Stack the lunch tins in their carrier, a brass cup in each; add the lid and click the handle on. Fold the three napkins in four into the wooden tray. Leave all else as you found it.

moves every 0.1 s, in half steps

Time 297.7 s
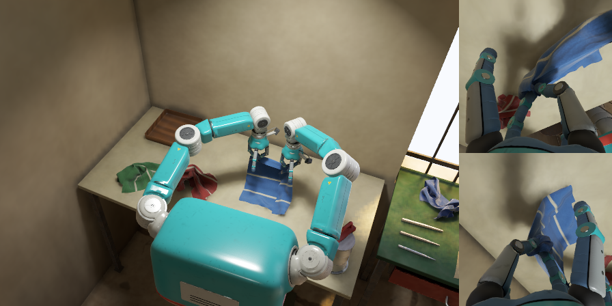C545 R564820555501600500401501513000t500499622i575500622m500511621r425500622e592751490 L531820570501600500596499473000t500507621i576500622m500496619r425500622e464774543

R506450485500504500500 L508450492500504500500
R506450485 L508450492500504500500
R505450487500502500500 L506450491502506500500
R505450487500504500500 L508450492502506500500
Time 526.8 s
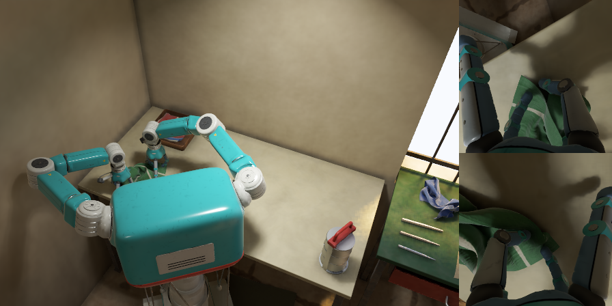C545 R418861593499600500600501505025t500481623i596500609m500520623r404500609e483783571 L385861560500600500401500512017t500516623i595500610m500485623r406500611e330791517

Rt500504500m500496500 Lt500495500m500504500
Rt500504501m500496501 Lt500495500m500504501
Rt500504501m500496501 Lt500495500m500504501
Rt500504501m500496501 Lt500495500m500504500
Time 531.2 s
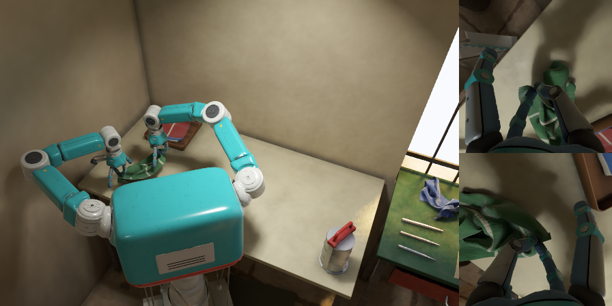C545 R423839594501600500598499480000t500495624i575500622m500508624r418500619e491767573 L385839561501600500410501543000t500507625i575500622m500494625r424500622e329779515

R519452498500524500500 L501452506500530500500
R521452499500526500500 L503452507500528500500
R525450500500528500500 L506452510500528500500
R529450499500530500500 L509452512502530500500
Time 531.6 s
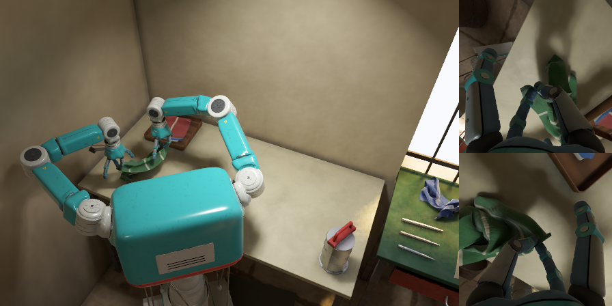C545 R428829594500600500592500460000t500495624i575500622m500507624r417500619e496760572 L385829564501600499421501562000t500507625i575500622m500495625r424500622e331775516

R531452497500530500500 L511452513502530500500
R531452497500530500500 L512452511500528500500
R533452499500530500500 L512452511500528500500
R533452499500530500500e529462490 L511452513500528500500t500474481
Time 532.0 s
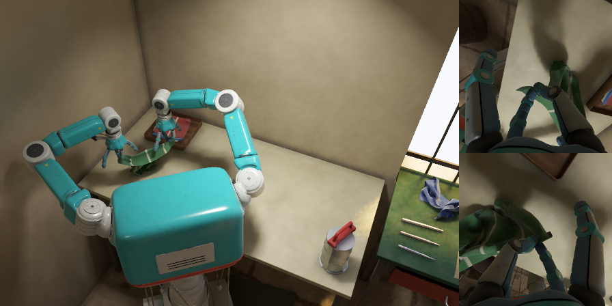C545 R435819594500600500580500441000t500495624i575500622m500507624r417500619e503753572 L388819567500600500437500578000t500505625i575500622m500496624r424500622e334771519

R531452497500530500500 L511452513500528500500
R530452497500530500500 L513452513500526500500m500531473
R531452499500528498500 L515452516500524500500
R530448503500524498500 L514450518500520500500
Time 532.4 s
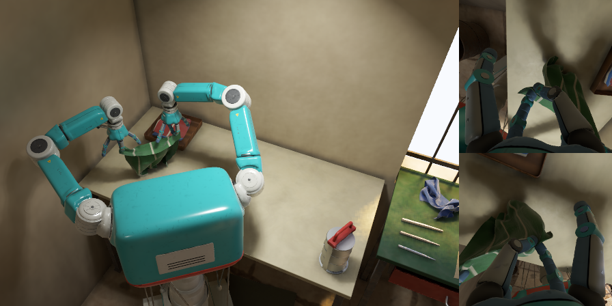C545 R442809594501600500565499424000t500495624i575500622m500507624r417500619e509745569 L390809570501600499454501589000t500504624i575500622m500496624r424500622e338767521

R526448502500520500500 L514448518502514500500
R526448502500518500500 L516448518502512500500
R528448502500518500500 L518448519500512500500e530472513
R528446502502518500500 L516448520500512500500e535458510
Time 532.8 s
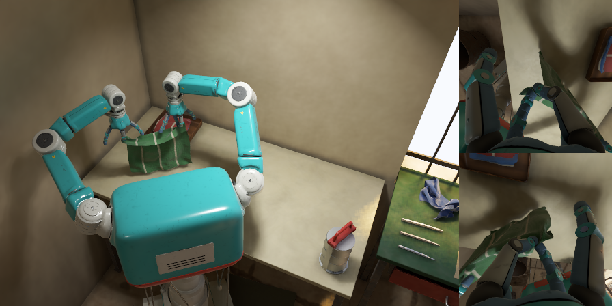C545 R448798595501600500553499415000t500496624i575500622m500507623r417500619e514740567 L394798574501600500463501593000t500504624i575500622m500496624r424500622e345762525

R526448502500518500500 L514448520500512500500e534458506
R524452502500516500500 L515452516500510500500e531470507
R522458503500514500500 L513460515502508500500e528472504
R516468502500510500500 L509468512502506500500e522474501
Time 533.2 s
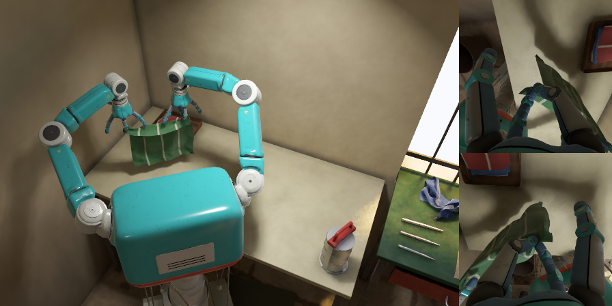C545 R453788596500600500542500409000t500496624i575500622m500507623r417500619e518736564 L397788579500600500470500595000t500504624i575500622m500496624r424500622e351754526

R511478498500508500500 L507476506500506500500e516480500
R505488497 L504488501e510488500
R502494499
hold
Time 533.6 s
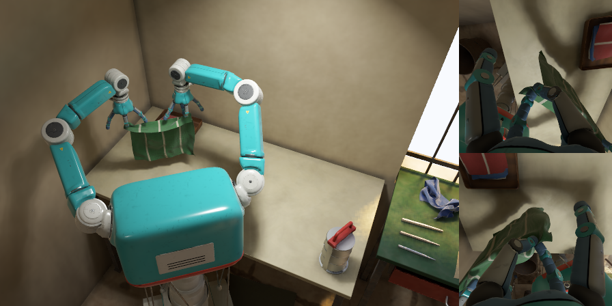C545 R454785596500600500539499408000t500496624i575500622m500507623r417500619e519735563 L398785580500600500473501596000t500504624i575500622m500496624r424500622e354751526

hold
hold
hold
hold
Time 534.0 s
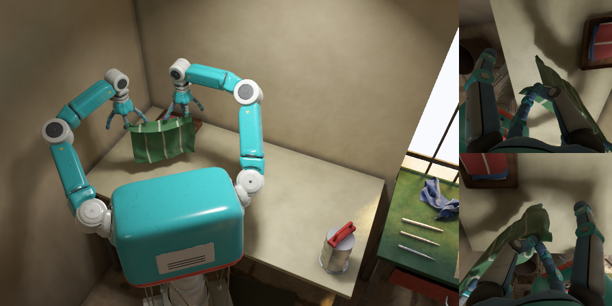C545 R454785596500600500539500408000t500496624i575500622m500507623r417500619e519735563 L398785580500600500473500596000t500504624i575500622m500496624r424500622e354751526

hold
hold
hold
hold
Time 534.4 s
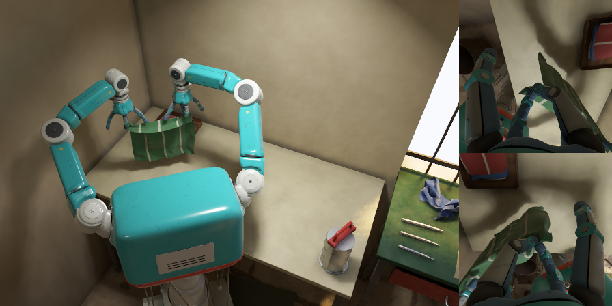C545 R454785596500600500539500408000t500496624i575500622m500507623r417500619e519735563 L398785580500600500473500596000t500504624i575500622m500496624r424500622e354751526

hold
hold
hold
hold
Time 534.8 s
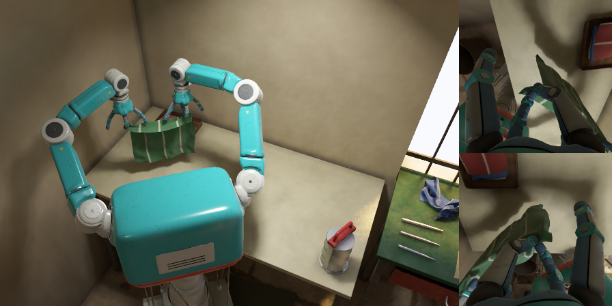C545 R454785596500600500539500408000t500496624i575500622m500507623r417500619e519735563 L398785580500600500473500596000t500504624i575500622m500496624r424500622e354751526

hold
hold
hold
hold
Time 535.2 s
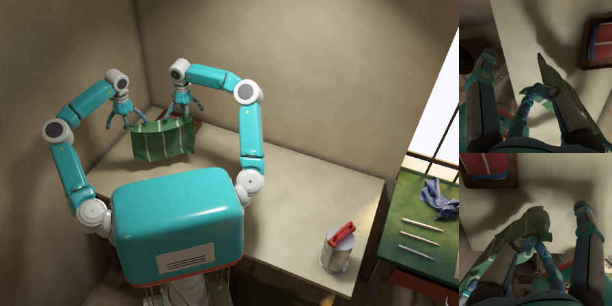C545 R454785596500600500539500408000t500496624i575500622m500507623r417500619e519735563 L398785580500600500473500596000t500504624i575500622m500496624r424500622e354751526

hold
B500500498
B500500490
B500500478
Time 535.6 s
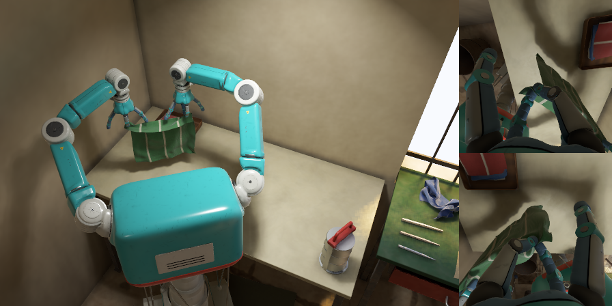C545 R456785596500600500538499407000t500496624i575500622m500507623r417500619e520735563 L399785581501600500474501597000t500504624i575500622m500496624r424500622e354751526

L502496499 B500500465
B500498454
R502498499 B500497446
L501498502 B500495439
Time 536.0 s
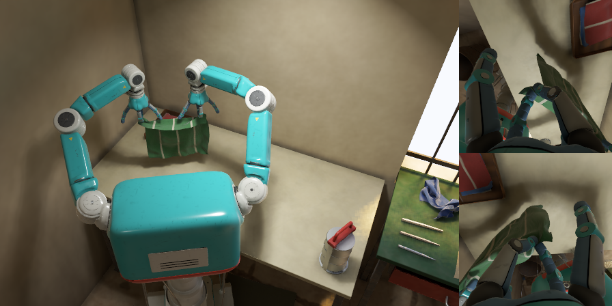C545 R473785595500600500524500403000t500496624i575500622m500507623r417500619e530735554 L414785588500600500488500599000t500504624i575500622m500496624r425500622e361751539

R502498500 L502498500 B500493433
L502498499 B500491429
B500488428
B500485429
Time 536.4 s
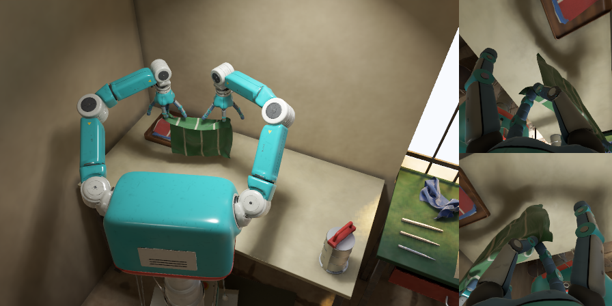C545 R498785589500600500501500400000t500496624i575500622m500507623r417500619e544735537 L440785596500600500512500599000t500504624i575500622m500496624r424500622e376751560

B499482433
B498479439
B497476441
B497473445
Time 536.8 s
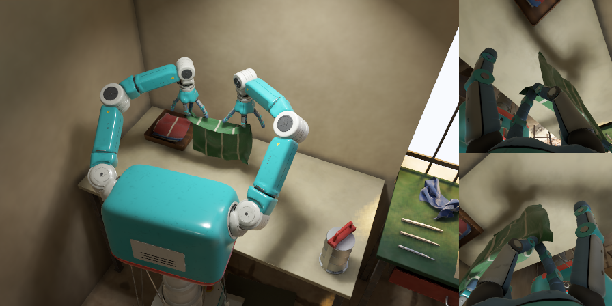C545 R518785580500600500482500402000t500496624i575500622m500507623r417500619e553735519 L462785598500600500531500595000t500504624i575500622m500496624r425500622e394751576

B497471453
B497469465
B497467477
B496465486
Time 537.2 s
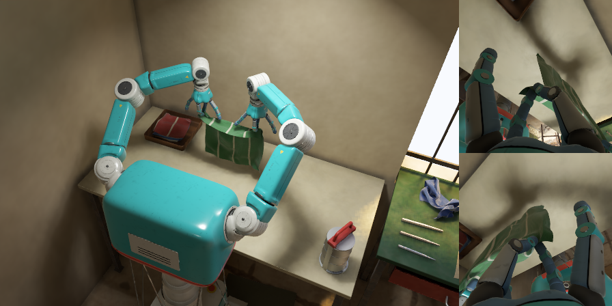C545 R528785575500600499472499404000t500496624i575500622m500507623r417500619e557735509 L474785599500600499540501592000t500504624i575500622m500496624r424500622e405751584

hold
R497496497
hold
hold
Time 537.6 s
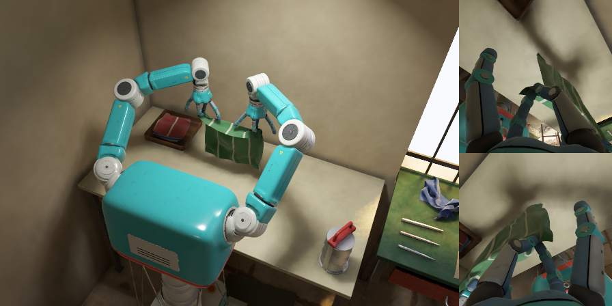C545 R528785574500600499472499404000t500496624i575500622m500507623r417500619e557735508 L474785598500600499540500592000t500504624i575500622m500496624r424500622e405751584

hold
hold
hold
L498498500
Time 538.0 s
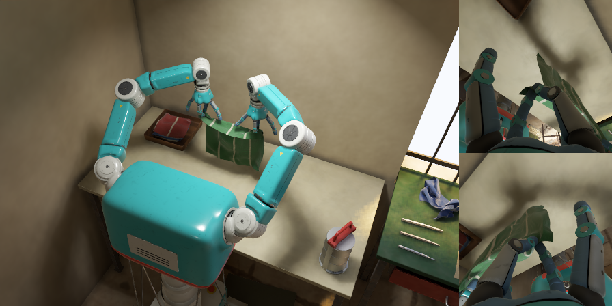C545 R528785574500600500471500404000t500496624i575500622m500507623r417500619e557735507 L474785597500600499541500591000t500504624i575500622m500496624r424500622e406751584

hold
hold
B500500500
hold
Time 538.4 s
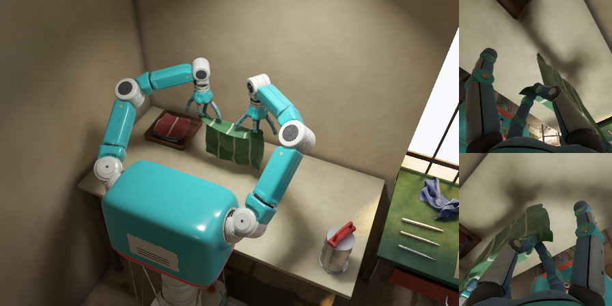C545 R528785574500600500471500404000t500496624i575500622m500507623r417500619e557735507 L474785598500600499541500591000t500504624i575500622m500496624r424500622e406751584

hold
hold
hold
hold
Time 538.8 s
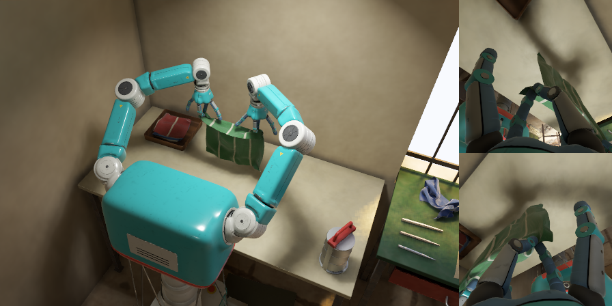C545 R528785573500600500471500404000t500496624i575500622m500507623r417500619e557735507 L475785597500600499541500591000t500504624i575500622m500496624r424500622e406751584

hold
L499496498
hold
R498496500
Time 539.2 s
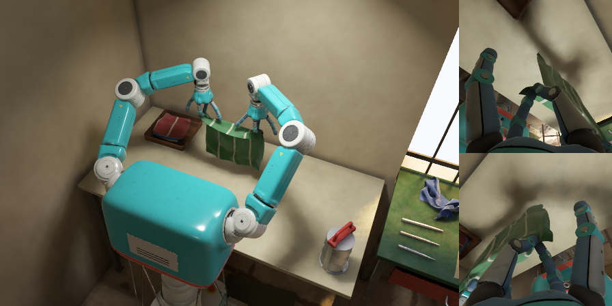C545 R528785573500600500471500404000t500496624i575500622m500507623r417500619e557735507 L474785597500600499541500591000t500504624i575500622m500496624r425500622e406751584

hold
hold
hold
hold
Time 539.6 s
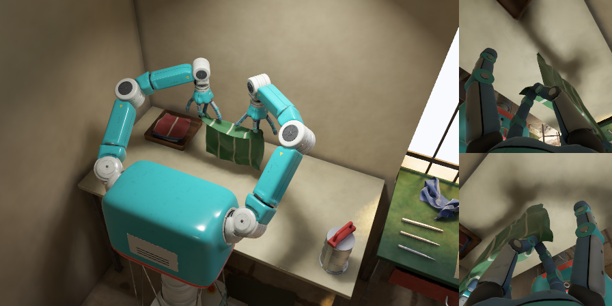C545 R528785574500600499471500404000t500496624i575500622m500507623r417500619e557735507 L474785597500600499541500591000t500504624i575500622m500496624r425500622e406751584

hold
hold
R501502504502500499500 L501500504502500499500
R503506513505500497500 L503504513505500497500
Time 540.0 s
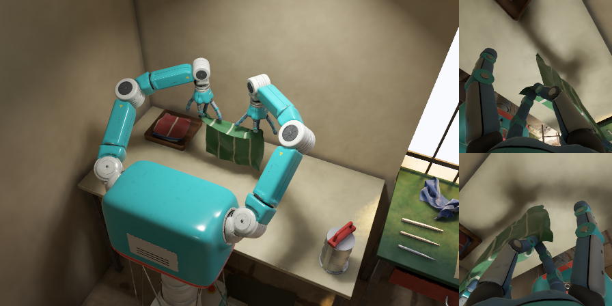C545 R528786575501600501471501404000t500496624i575500622m500507623r417500619e557735507 L475786598501600501541499591000t500504624i575500622m500496624r424500622e406751584

R507512522507500497500 L507508522507500497500
R510516527509502496500 L510510529509500496500
R514518530511502496500 L511510531511500496500
R513518532513502497500 L511510533512500494500
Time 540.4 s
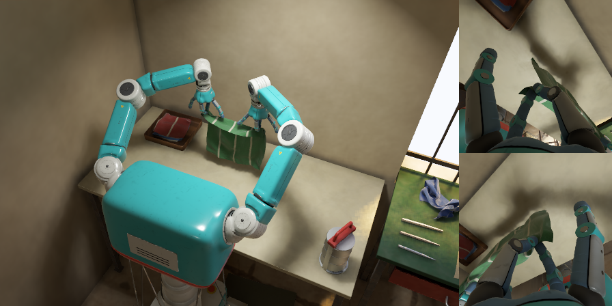C545 R531790581503600507470508405000t500496623i575500622m500507623r417500619e556737509 L477788605503600507541492591000t500504624i575500622m500496624r424500622e407752585

R513518534514502495500 L513512534512500494500
R510518535512502494500 L510512535514500495500
R510520535512502494500 L510512535514500495500
R512520536512502494500 L510512535512500494500
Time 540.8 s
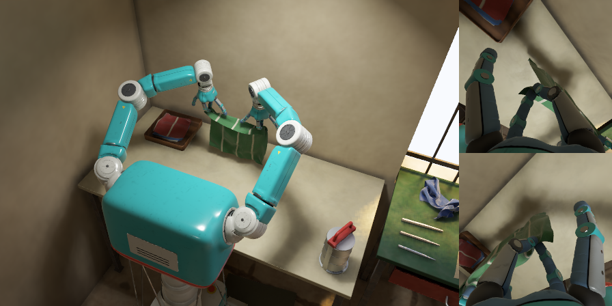C545 R534795590507598516469518406000t500496623i575500622m500507623r417500619e556740512 L480792614507598516540482590000t500504624i575500622m500496624r424500622e408754585

R511520533514502495500 L511514533512500494500
R511522531513502497500 L511516531514500495500
R510528527509500496500 L508522527509500496500
R509532523505500497500t500523483 L507528522505500497500
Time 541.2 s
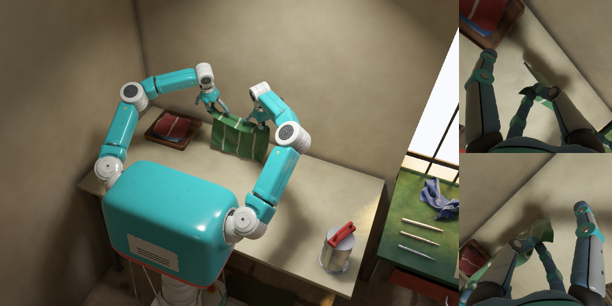C545 R536801597510597523469525408000t500496623i575500622m500507623r417500619e555743515 L482796621511597523539474588000t500504624i575500622m500496624r424500622e409757586

R507536516 L504534517
R504538507 L502536509
R496532491 L496528491
R489524475 L488522473
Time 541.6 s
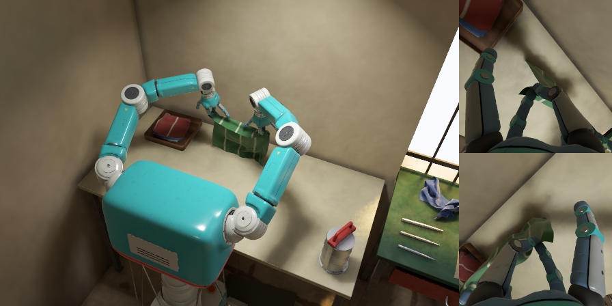C545 R536809597510597524469526408000t500496623i575500622m500507623r417500619e556747517 L482804621511597524539474588000t500504624i575500622m500496624r424500622e408761588

R486514464 L482516463
R484512461502502500500e508480481 L483514459
R484512461 L483512459
R482512461 L481512459
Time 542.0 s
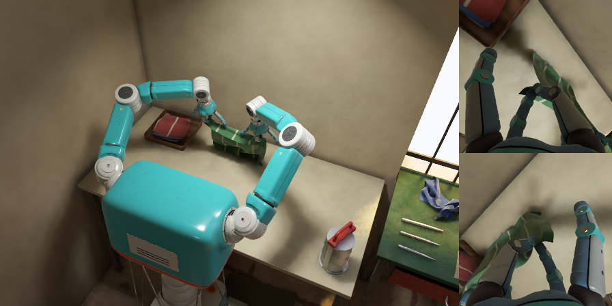C545 R533813589510596524468526409000t500496623i575500622m500507623r417500619e558743513 L478808613511596524539474588000t500504624i575500622m500496624r425500622e402761589

R482512461 L483514459
R484514463498502501500 L482514461
R485516466 L484518461
R487518466 L484520463
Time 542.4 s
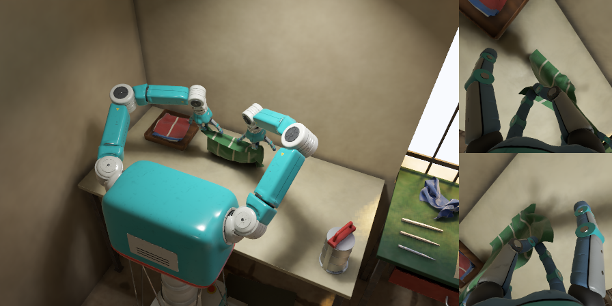C545 R530817582510597523467525409000t500496623i575500622m500507623r417500619e560742510 L475812604511596524539474588000t500504624i575500622m500496624r424500622e397761589

R487522468 L485524466
R486524470 L487528468
R488526473 L486530470
R488526473 L487530468
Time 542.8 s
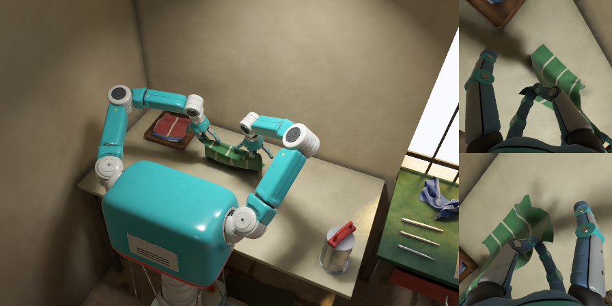C545 R527823576510597523467525409000t500496623i575500622m500507623r417500619e561741509 L472819598511596524539474588000t500504624i575500622m500496624r424500622e394763590

R488526471502502500500 L487528468
R488526473 L487528468
R488526473 L485530468e496506501
R488528473 L486530470e496504501
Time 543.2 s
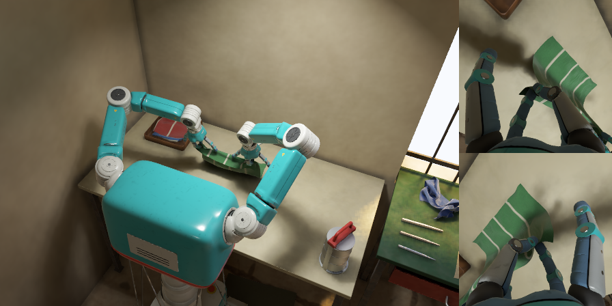C545 R524829570510597524467526409000t500496623i575500622m500507623r417500619e561741509 L469826591511597524539474588000t500504624i575500622m500496624r425500622e393765591

R488526473 L486528470
R488526473 L486528470
R488526473 L486530470
R488526473e488500507 L487530468
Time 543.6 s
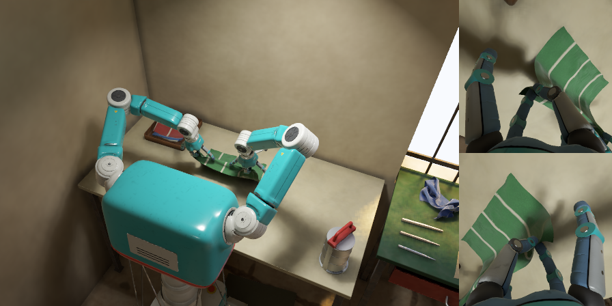C545 R522836564510597524466526409000t500496623i575500622m500507623r417500619e561742510 L466833585511597524539474588000t500504624i575500622m500496624r424500622e392768591

R488526473 L487528468
R488524473 L486528470
R489524475500502500500 L488526473
R490520479 L489522475
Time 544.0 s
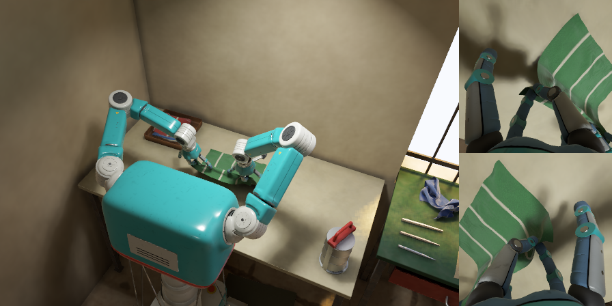C545 R519842559510597523466526410000t500496623i575500622m500507623r417500619e559742512 L463840579511597524539474588000t500504624i575500622m500496624r424500622e392771592

R493514484 L492516482
R497508487 L495510486
R497504493 L497504493
hold
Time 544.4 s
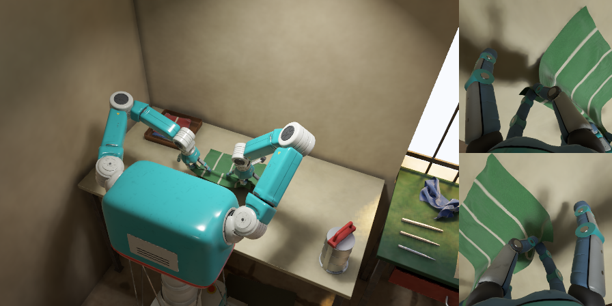C545 R519844557510597523466526410000t500496623i575500622m500507623r417500619e558743513 L462842577511597524539474588000t500504624i575500622m500496624r424500622e392773592

hold
hold
hold
R497500493 L497500493500500502500
R496504489 L494504490
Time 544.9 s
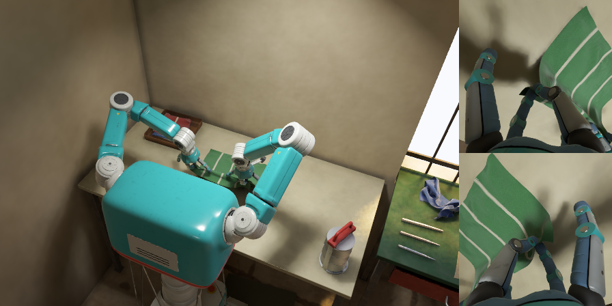C545 R519844556510597523466526410000t500496623i575500622m500507623r417500619e558743513 L462842577510597523539474588000t500504624i575500622m500496624r424500622e393773592

R495508486 L491510486498500501500
R493510484498500501500 L490514481
R492512480 L490516479498500501500
R493514478498502501500 L489516479496500501500
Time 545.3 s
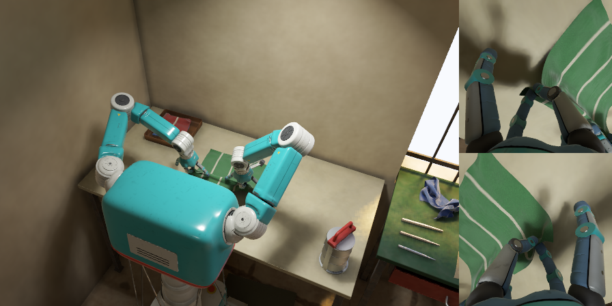C545 R517847553510597522465524409000t500496623i575500622m500507623r417500619e558744514 L460846573509597522540476589000t500504624i575500622m500496624r424500622e393775593

R493516478498502501500 L489516479496500501500
R491516477498502501500e494506509 L489516477498498501500
R493514478498500501500e492504508 L489518477497500503500
R492514480498500501500 L489518479495500503500
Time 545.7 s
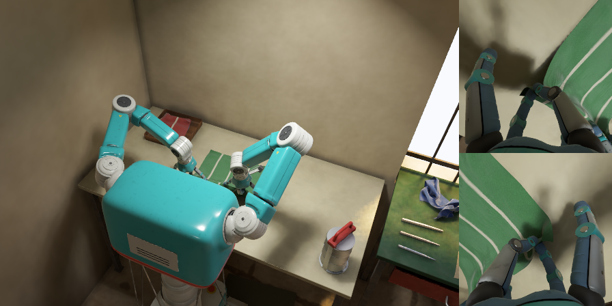C545 R516851548509598520464522409000t500496623i575500622m500507623r417500619e557746516 L458850569508598519539479590000t500504624i575500622m500496624r424500622e394778593

R494518482498502501500 L488520481496500501500
R494520482496500501500 L490522481496500501500e504512501
R495518485496500501500 L493520486
R496514489498500501500 L494516488498500501500
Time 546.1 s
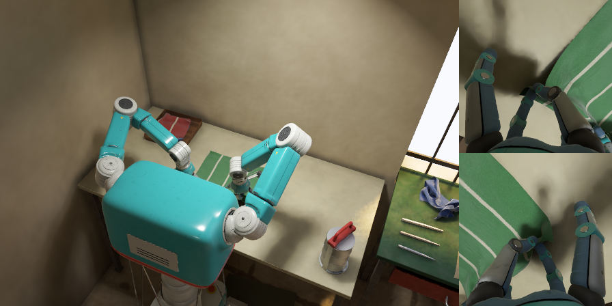C545 R514855545508598517464519409000t500496623i575500622m500507623r417500619e557749518 L456855565507598516540483590000t500504624i575500622m500496624r424500622e394781593

R498510491498500501500 L496512491498500501500
R497508493 L497508493498500501500
hold
hold
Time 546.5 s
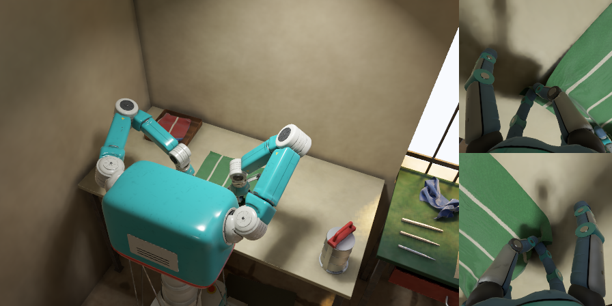C545 R514857544507598516464518409000t500496623i575500622m500507623r417500619e557751519 L455857564506599514540484590000t500504624i575500622m500496624r424500622e395782593

hold
Rm500469475r498500498 Lt500476482m500531473
Rt500512490i505500497m500480484r496500497 L498498500t500487489i506500498m500519483r495500497
R500498498t500491498i514500492m500503496r493500495 Lt500509498i514500492m500495496r487500493
Rt500477500i514500491m500521500r487500490 Lt500522500i515500491m500476500r484500491
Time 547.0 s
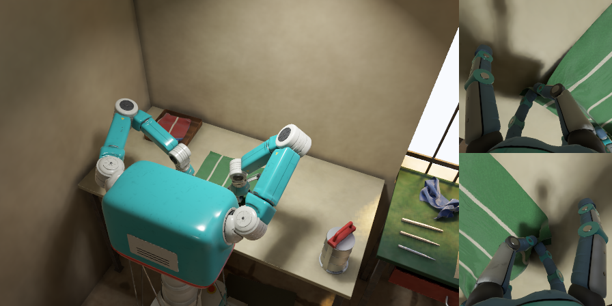C545 R514857544507598516464518409001t500492622i583500618m500507621r415500618e557751519 L455857564506599514540484590000t500508622i584500618m500494621r417500618e394782593

Rt500474500i511500493m500525501 Lt500526500m500473501r487500491
Rt500481501i510500492 Lt500520500i510500492m500477502r491500493
Rt500493500i507500495m500510501r494500495 Lt500508500m500489501r494500495
Ri505500496r494500495
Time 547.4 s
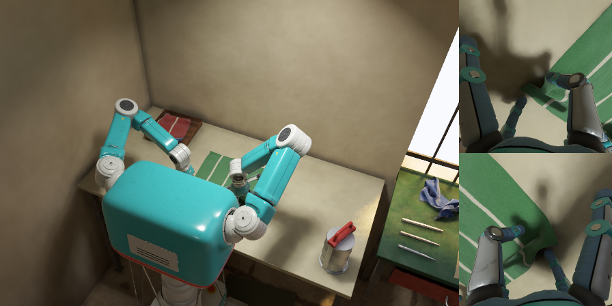C545 R514857544507598516464518409046t500470623i594500610m500529623r407500612e557751519 L455857564506599514540485590046t500530623i594500610m500471623r406500610e394782593

Rr497500497 Lr498500498
Rr498500498
Ri502500498
Rr497500497 Lm500501500
